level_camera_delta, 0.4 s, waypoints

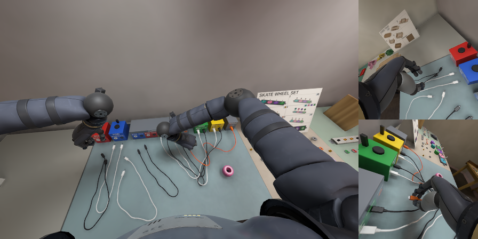R 54 618 335, 7 99 14, 99 -5 -12, 6, tips 14 35 125, 25 55 126, 7 57 125, -10 43 55, -22 42 51. L -342 436 254, -1 100 5, 96 0 29, 24, tips 15 -27 124, 23 -66 125, 6 -67 125, -10 -40 66, -21 -39 60. Base. Head -7 50. Camera 680, 0 77 64, 100 0 0

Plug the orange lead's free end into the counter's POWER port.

R493513556493504500494t503518494i497490496m499492496r500500500l500500500 L500500500500500499501t500500500i500500500m500500500r499500500l500501500 B500500500
